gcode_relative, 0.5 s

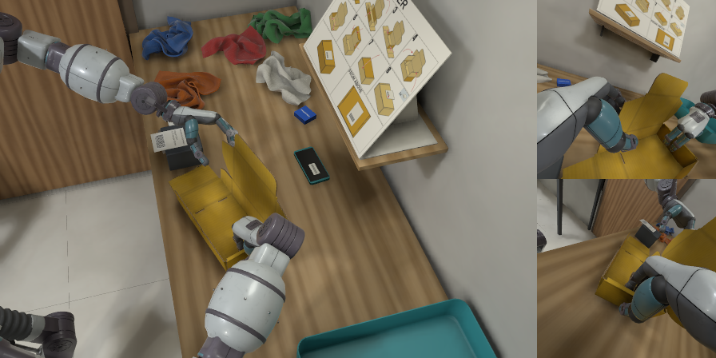R 687 7 36, 1 0 -100, -27 96 0, 10, tips 22 42 153, 30 72 153, 6 74 154. L 667 276 145, 17 -83 -53, -98 -12 -13, 57, tips 22 -19 153, 30 -96 155, 6 -96 154. Base. Camera 549 -699 1239, 16 61 -78, 96 -26 0

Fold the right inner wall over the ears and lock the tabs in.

T1 G91 G1 X-0.3 Y1.1 Z0.1 A0.0 B0.0 C0.0 S8.9
T1 M100 (thumb) 0.0 1.5 0.1
T1 M100 (index) 0.1 1.8 0.9
T1 M100 (middle) 0.0 -3.1 0.0
T2 G91 G1 X0.0 Y0.0 Z0.0 A0.0 B0.0 C0.0 S56.7
